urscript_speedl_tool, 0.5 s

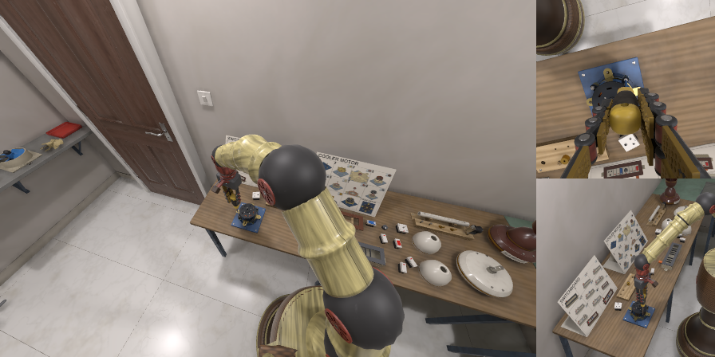R -160 724 477, 0 100 -2, -89 1 47, 31. Base. Camera 958, 0 77 64, 100 0 0

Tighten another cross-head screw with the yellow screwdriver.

speedl(in_tool([-0.002, 0.002, 0.000, -0.01, 0.02, 2.19]), a=5)
rq_move(213)
set_base([0.000, 0.000, 0.000])
